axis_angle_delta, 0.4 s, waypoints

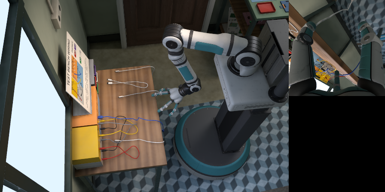R 424 -63 773, 70 1 -71, -2 100 0, 158, tips 0 -90 146, 86 -28 146, 53 73 146, -53 73 147, -86 -28 147. Base. Camera 628 781 2360, -5 -49 -87, -99 11 0

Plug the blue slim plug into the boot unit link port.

position: -4.4 0.7 1.9; rotation: 0.48 0.78 -0.40 2.5; thumb: 0.0 0.4 0.0; index: -0.4 0.2 0.0; middle: -0.2 -0.3 0.0; ring: 0.2 -0.3 0.0; little: 0.4 0.1 0.0
